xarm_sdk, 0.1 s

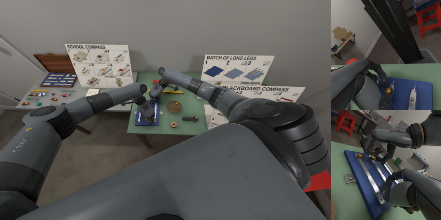R 542 -135 21, -2 14 -99, -14 98 14, 0, tips 35 77 94, 30 111 121, 6 40 65, -13 38 59. L 427 -40 26, 0 0 -100, 94 34 0, 13, tips 18 -26 108, 26 -66 109, 6 -44 73, -13 -40 65. Base. Head -24 61. Camera 109 -26 695, 44 -19 -88, -40 -92 0
right.set_servo_cartesian([542.1, -135.3, 20.8, 171.7, 0.0, -171.9])
right.set_gripper_position(0)
right.move_thumb(35.0, 77.2, 94.1)
right.move_index(29.6, 110.6, 120.8)
right.move_middle(5.6, 40.2, 64.9)
right.move_ring(-13.0, 37.8, 59.5)
left.set_servo_cartesian([427.4, -39.7, 26.3, 179.9, -0.1, 109.9])
left.set_gripper_position(111)
left.move_thumb(17.5, -26.1, 107.7)
left.move_index(25.7, -66.4, 109.3)
left.move_middle(5.6, -44.0, 73.4)
left.move_ring(-13.1, -40.1, 65.3)
base.move(0.0, 0.0, 0.0)
head.move(-23.7, 61.5)

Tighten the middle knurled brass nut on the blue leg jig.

right.set_servo_cartesian([542.2, -135.8, 19.0, 172.2, 0.1, -171.9])
right.move_thumb(35.0, 77.0, 94.3)
right.move_index(30.6, 108.6, 121.8)
right.move_middle(5.6, 39.6, 65.0)
right.move_ring(-12.8, 37.8, 59.4)
left.set_servo_cartesian([428.9, -39.3, 39.2, 179.9, -0.1, 113.4])
left.set_gripper_position(109)
left.move_thumb(17.5, -26.0, 107.3)
left.move_index(26.1, -66.4, 109.3)
left.move_middle(5.6, -44.1, 74.1)
left.move_ring(-13.3, -40.1, 65.8)
base.move(0.1, 0.1, 0.0)
